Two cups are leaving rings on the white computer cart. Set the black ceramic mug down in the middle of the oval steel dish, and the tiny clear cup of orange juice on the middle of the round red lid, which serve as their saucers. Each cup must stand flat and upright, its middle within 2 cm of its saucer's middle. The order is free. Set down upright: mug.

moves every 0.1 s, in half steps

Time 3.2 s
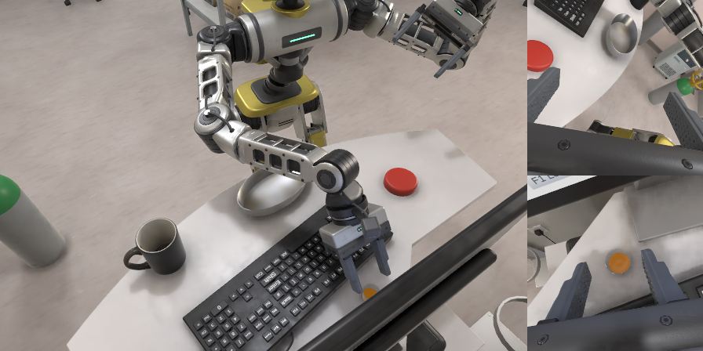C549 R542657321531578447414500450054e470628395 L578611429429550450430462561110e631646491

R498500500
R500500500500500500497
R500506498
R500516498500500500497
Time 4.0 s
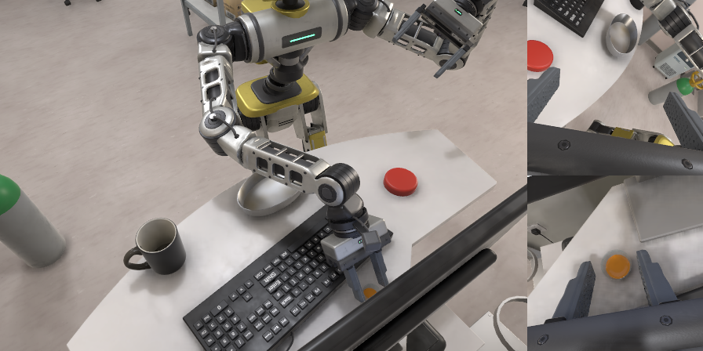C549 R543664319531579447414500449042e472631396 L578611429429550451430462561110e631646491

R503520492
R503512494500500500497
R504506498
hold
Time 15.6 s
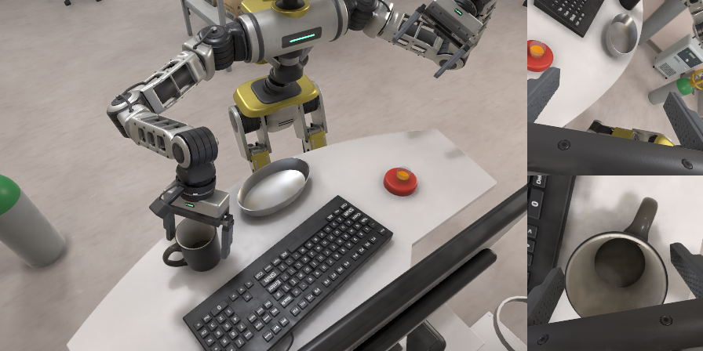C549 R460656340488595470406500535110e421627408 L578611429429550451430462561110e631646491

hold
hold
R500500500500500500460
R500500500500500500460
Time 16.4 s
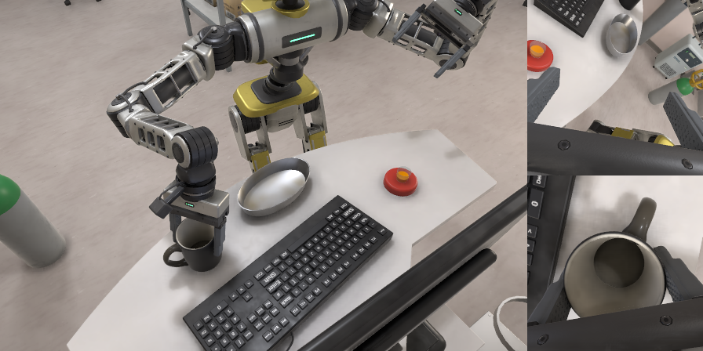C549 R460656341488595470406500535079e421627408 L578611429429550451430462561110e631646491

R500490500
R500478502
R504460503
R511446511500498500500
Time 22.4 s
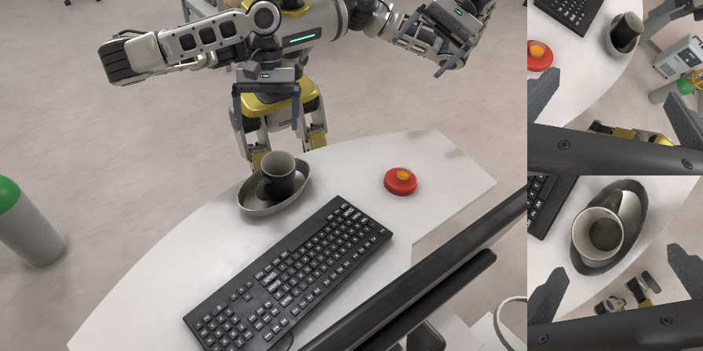C549 R496628394499595468400500504104e427595410 L578611429429550451430462561110e631646491

hold
hold
hold
hold
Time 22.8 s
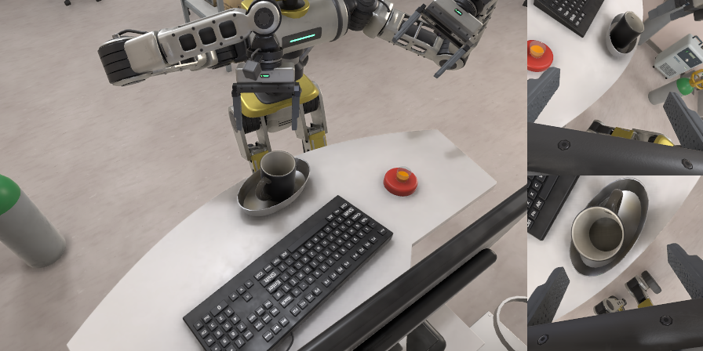C549 R496628394499595468400500504104e427595410 L578611429429550451430462561110e631646491

done
